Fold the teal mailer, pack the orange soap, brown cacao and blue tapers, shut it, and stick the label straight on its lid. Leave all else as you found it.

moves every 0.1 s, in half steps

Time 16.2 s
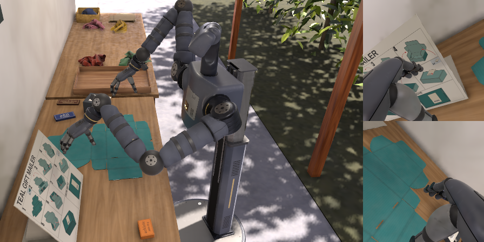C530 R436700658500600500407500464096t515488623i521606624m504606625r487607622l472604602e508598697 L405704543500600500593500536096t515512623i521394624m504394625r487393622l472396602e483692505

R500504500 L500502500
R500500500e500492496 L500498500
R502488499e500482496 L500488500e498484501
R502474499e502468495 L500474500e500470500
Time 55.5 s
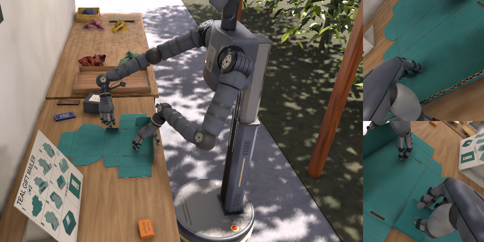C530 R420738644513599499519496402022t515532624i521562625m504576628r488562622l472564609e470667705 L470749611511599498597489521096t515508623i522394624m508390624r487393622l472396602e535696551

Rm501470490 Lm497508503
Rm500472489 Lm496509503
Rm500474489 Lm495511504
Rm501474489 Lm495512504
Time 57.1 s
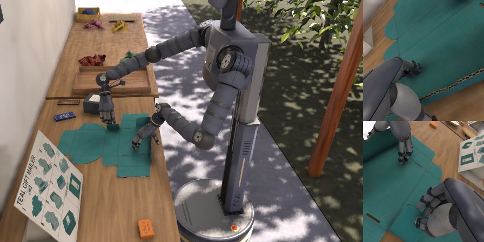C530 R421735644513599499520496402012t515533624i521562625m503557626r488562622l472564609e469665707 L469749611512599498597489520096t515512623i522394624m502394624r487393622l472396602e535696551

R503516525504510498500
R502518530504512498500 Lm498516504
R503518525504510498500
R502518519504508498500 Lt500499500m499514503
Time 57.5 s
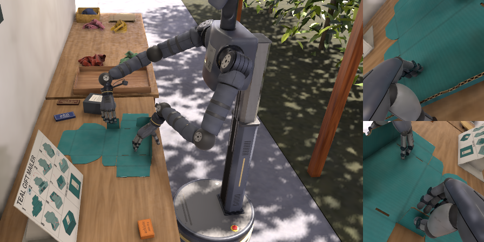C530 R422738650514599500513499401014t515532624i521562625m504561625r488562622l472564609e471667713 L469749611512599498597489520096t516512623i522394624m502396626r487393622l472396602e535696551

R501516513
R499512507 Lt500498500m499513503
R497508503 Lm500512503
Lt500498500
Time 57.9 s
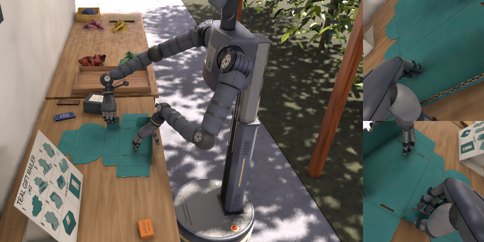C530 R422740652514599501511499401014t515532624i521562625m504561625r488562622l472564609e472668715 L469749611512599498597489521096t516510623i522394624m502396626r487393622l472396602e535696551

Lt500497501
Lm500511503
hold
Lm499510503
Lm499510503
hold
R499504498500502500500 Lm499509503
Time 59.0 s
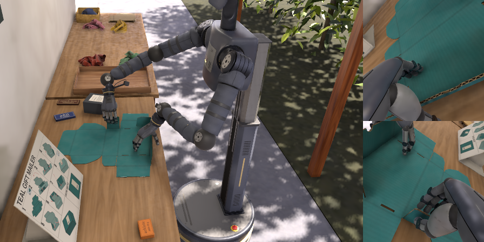C530 R423740652514599501510499400014t515532624i521562625m504561625r488562622l472564609e472668716 L469749611512599498597489521096t516507624i522394624m504395626r487393622l472396602e535696551

hold
Lt499500500m499508503
Lm499507503
Rt500505500i500496500m500495500r500494500l500494500 Lt500499501
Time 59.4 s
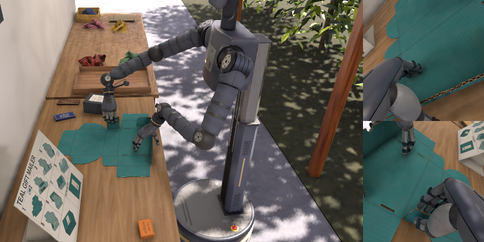C530 R423740652514599501510499400014t515532624i521562625m504561625r488562622l472564609e472668716 L469749611512599498597489521096t515508623i522394624m504395625r487393622l472396602e535696551

hold
Rt500505500i500495500m500495500r500494500l500494500
Rt500504500i500495500m500495500r500494500l500494500 Lm499507503
Rt500504500i500495500m500495500l500495500 Lt501500499
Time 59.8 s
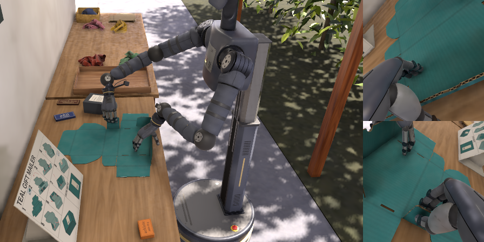C530 R423740652514599501510499400002t515538625i521555625m504554626r487553622l472555610e472668716 L469749611512599498597489521096t515508624i522394624m504394625r487393622l472396602e535696551

Rt500505500i500495500m500495500
Rt501505498i499498499m500499499r500498499l500497500 Lt501500500m499506503
Rt501512495i499496498m500498498r500497499
Rt502519492i499493496m501496497r501496498
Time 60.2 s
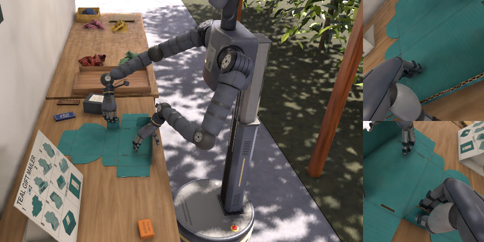C530 R423740652514599501510499400000t515539624i521553625m504553625r487553622l472552610e472668716 L469749611512599498597489521096t516508623i522394624m504394625r487393622l472396602e535696551

Rt502520492i500492496m501495497l501498499
R497504499501500502500i500492496
R500504500501500506500i499492497m500495498
R507502501500500515500 Lm500505503
R521502502499500531500
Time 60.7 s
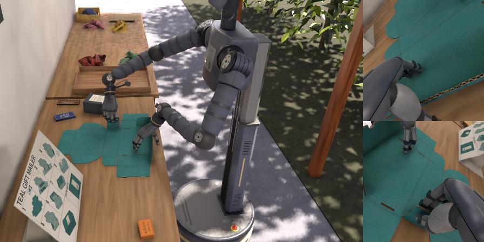C530 R423740653507600501511500401000t515540624i520553625m504553625r488552622l472551609e473668720 L469749611512599498597489521096t516508624i522394624m504394625r487393622l472396602e535696551

R531504506496500546500 Lt499500499
R540508506493500553500e541492596 Lt499500500
R544514504494500555500e543494581
R543518503494500551500e546508563
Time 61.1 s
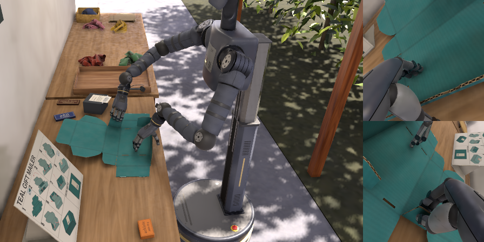C530 R429739654469595498510501401000t514540624i520553625m504553625r488552622l472551609e481667739 L469749611512599498597489521096t515508623i522394624m504395625r487393622l472396602e535696551

R541520499493498547500e561536547 Lm499504502
R540526502494498545500e577560535
R539532504497500541500
R537534505498500529500 Lm499503502
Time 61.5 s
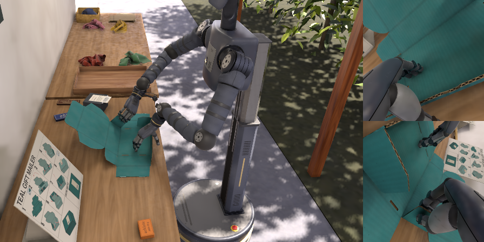C530 R436740654438578493511500401000t513540624i520553625m504553625r488552622l471551609e496677747 L469749611512599498597489521096t515508624i522394624m504394625r487393622l472396602e535696551

R533538505498500516500t505519492 Lt501500499
R526538504500502509500 Lt501500500m499504503
R519538503500502504500
R512540503501500502500t508519493r500497499l500499500 Lt501500500
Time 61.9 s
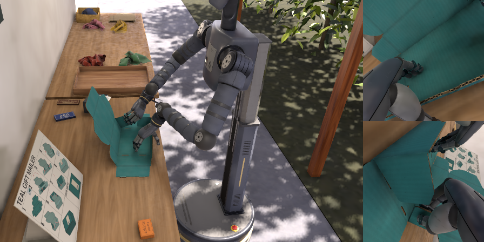C530 R441744654430571493511500401000t511540624i520553625m504552625r488552622l472552609e506684747 L470749611512599498597489521096t515508623i522394624m504394625r487393622l472396602e535696551

R508544503 Lm499504503
R502542504501502497500
R495538502
R490534502
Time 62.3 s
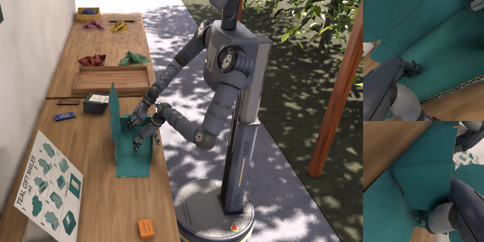C530 R443748654429570492511500401000t513540624i520553625m504552625r487552622l472551609e509687746 L470749611512599498597489521096t516508623i522394624m504393625r487393622l472396602e535696551

R489534505t507518493l499498499 Lt499503500
R490532507 Lt499504500
Rt502518493i500490496l501499500
hold
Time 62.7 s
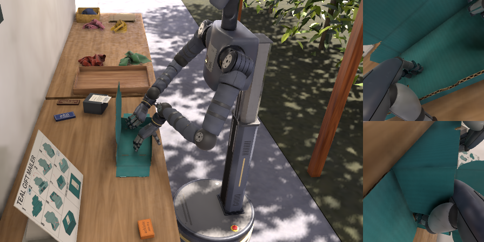C530 R444750654430571492511500401000t515541624i520554625m504552625r487551622l472550609e508687746 L470749611512599498597489521096t515512623i522394624m504393625r487393622l472396602e535696551

Lm498506503
hold
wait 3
L508498494
L510460493e485486487
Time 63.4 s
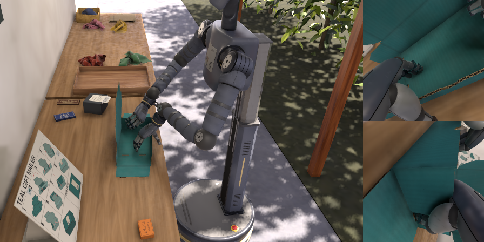C530 R444750654430571492511500401000t514541624i521554625m504552625r487551622l473551609e508687746 L470749611512599498597488521096t515512623i522394624m504392626r487393622l472396602e535696550

L503418492502504490500m500504500e478476475
L507402486502512495500m501497498e482468464
L517432468504530498500m501496498
L524470452505546502500m501496498
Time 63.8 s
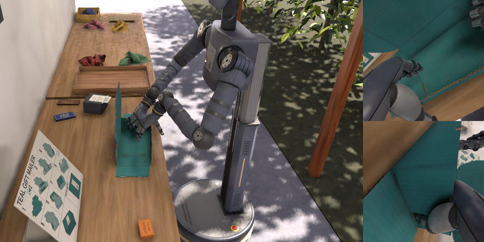C530 R443750654430571492511500401000t514541623i521554625m504553625r487551622l473551609e508687746 L474731607516599497598484510096t515512623i522394624m503395626r487393622l472396602e533689542

L527490444506554504500
L528498441507554506500
L529500443507554506500
L528500446506554504500
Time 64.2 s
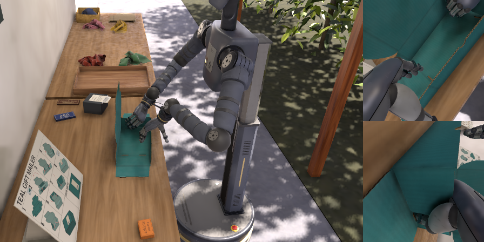C530 R443750654430571492511500401000t514541623i521554625m504553625r487551622l473551609e508686746 L481729594510599496595489469096t515512623i522394624m504394625r487393622l472396602e546675523

L527498444506554504500
L528498441507554506500
L528500441507554506500
L527502444507552506500
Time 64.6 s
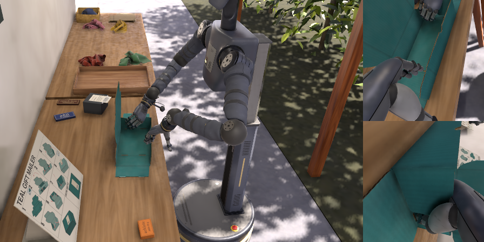C530 R443750654430571492511500401000t514541623i521554625m504553625r487551622l473551609e508686746 L488727582504600497574495433096t515512623i522394624m504394625r487393622l472396602e556658512

L530512449506552504500
L532528455504550505500
L537560475503542503500
L540592495503534501500
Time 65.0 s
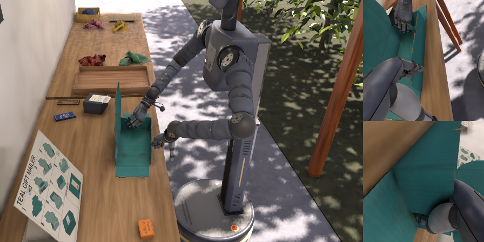C530 R443750654430571492511500401000t514541623i521554625m504553625r487551622l473551609e508686746 L496733573500600500546500411096t515512623i522394624m504393625r487393622l472396602e561651509

L509590496502524499500
L468566482500516500500
L433538473
L413516478e448526517
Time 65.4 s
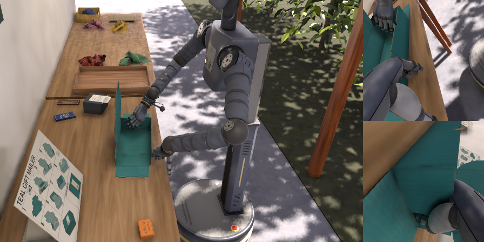C530 R443750654430571492511500401000t514541623i521554625m504553625r487551622l473551609e508686746 L492748570500600501534501406096t515512623i522394624m504393625r487393622l472396602e555660513

L403504500
L400502525
L413502546
L432504555
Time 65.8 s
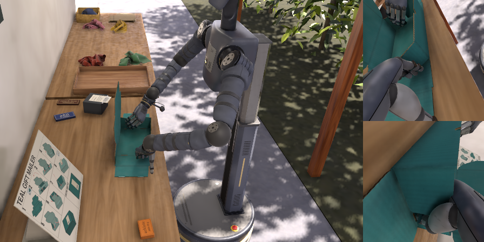C530 R443750654430571492511500401000t514541623i521554625m504553625r487551622l473551609e508686746 L472748574500600501534501406096t515512623i522394624m504394625r488393622l472396602e541667519

L458504558
L480504562
L500502564
L514502560i500498499e487502506
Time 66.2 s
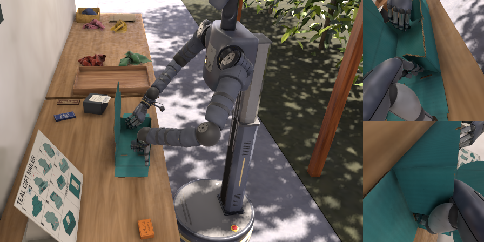C530 R443750654430571492511500401000t514541623i521554625m504553625r487551622l473551609e508686746 L467748587500600500535500406096t515512623i521396625m504394625r488393622l472396602e534671524

L527504549i500498499
L531504539
L524504524
L512504512
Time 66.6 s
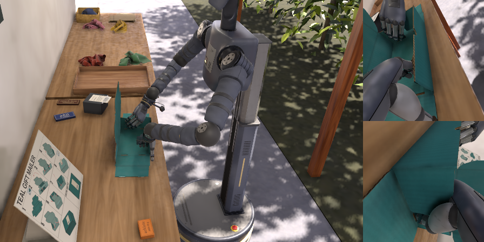C530 R443750654430571492511500401000t514541624i521554625m504553625r487551622l473551610e508687746 L473748596500600500535500406096t515512623i521394624m504394625r488393622l472396602e534671524

hold
Li501500500
hold
Li501500500
Li501501500
L499504498i501502500
L492500468499500503500i501502501
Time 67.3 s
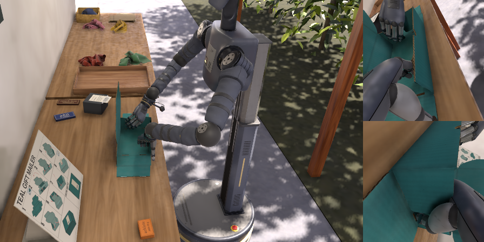C530 R443750654430571492511500401000t514541624i521554625m504553625r487551622l473551610e508687746 L474748596500600501535501406096t515512623i520396624m504394625r488393622l472396602e534671524

L485492428496496506500i501503501
L475490400494490507500i501505501
L467490392497484508500i500502501
L455496395498474505500i500498500
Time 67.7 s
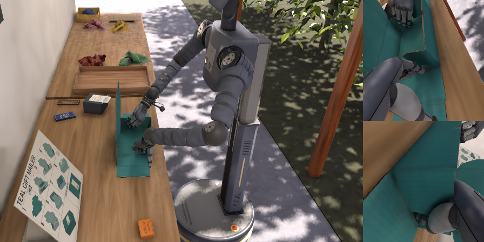C530 R443750654430571492511500401000t514541624i521554625m504553625r487551622l473551610e508687746 L469745577495600498542500409096t515512623i522400625m504394625r488393622l472396602e541666518

L442500401498462501500i499496499
L424504418500460500500i500496499e484494503
L406504442500464500500e459502516
L394504480498470501500
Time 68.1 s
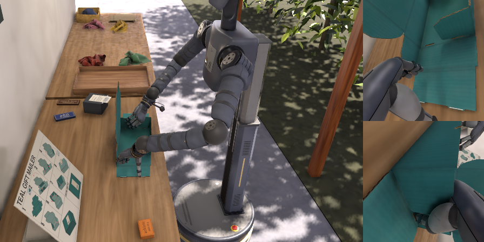C530 R443750654430571492511500401000t514541624i521554625m504553625r487551622l473551610e508686746 L454744559495600497565501424096t515512623i521395624m504394625r488393622l472396602e538665519

L396504512498478501500
L442506537496492502500
L502508549496506502500
L541508538497516503500
